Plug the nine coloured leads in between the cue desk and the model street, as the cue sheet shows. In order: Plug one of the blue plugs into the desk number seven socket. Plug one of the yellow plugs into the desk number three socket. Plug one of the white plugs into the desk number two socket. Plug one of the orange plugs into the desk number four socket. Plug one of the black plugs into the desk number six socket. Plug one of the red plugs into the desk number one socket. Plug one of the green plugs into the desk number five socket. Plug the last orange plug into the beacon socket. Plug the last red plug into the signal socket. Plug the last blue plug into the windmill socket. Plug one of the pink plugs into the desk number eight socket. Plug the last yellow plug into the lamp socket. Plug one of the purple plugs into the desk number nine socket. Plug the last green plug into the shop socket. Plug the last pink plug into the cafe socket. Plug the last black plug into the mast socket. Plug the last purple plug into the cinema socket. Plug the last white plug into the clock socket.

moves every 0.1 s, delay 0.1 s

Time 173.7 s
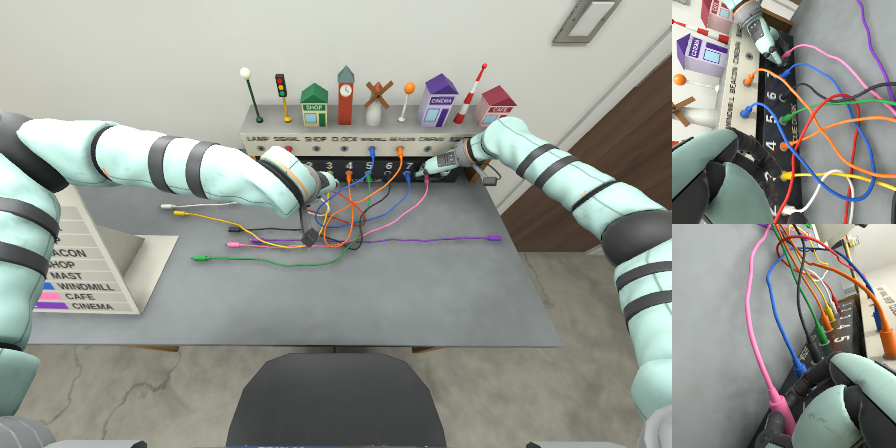C557 R566618365501593536400500501000t519531589i515549591m505537553e606566282 L489594328471591531427501432023t514485590i514436591m505463563e411541300 E500546

R503498502
R503498503502500501500
R503498504
R502498506
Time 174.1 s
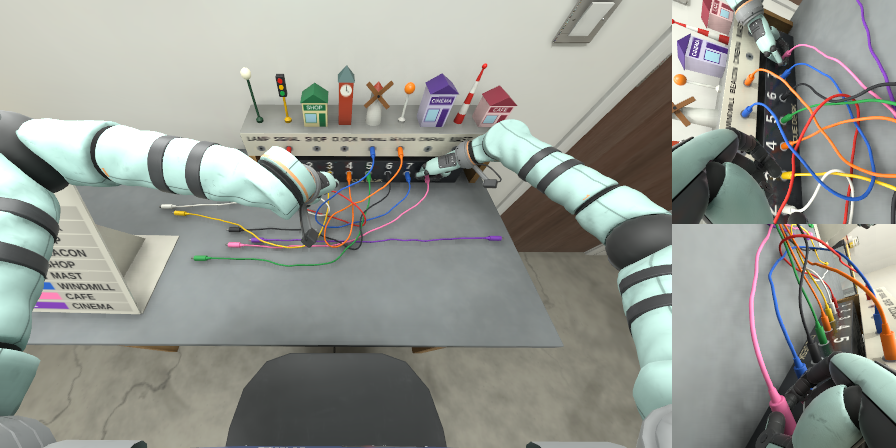C557 R566618365500592540400500501000t519531589i515550592m505537553e607567281 L489593327471590531427501432023t514485590i514436591m505463563e411541300 E500546

R502498507500501500500
R502497507
R502498505
R502498505
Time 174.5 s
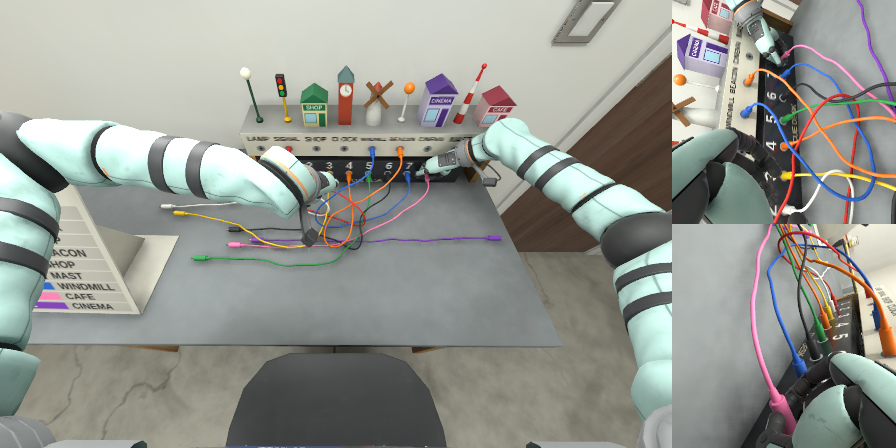C557 R566617367500592539400500501000t519531588i515550592m505537553e606567282 L489593328471590531427501432023t514485590i514436591m505463563e411541300 E500546

hold
hold
R501498502t499507497i502491496 Lt498505500i499496500
R501498500t500500501i500499500
R501498499t500499500i500501500 Lt499504500
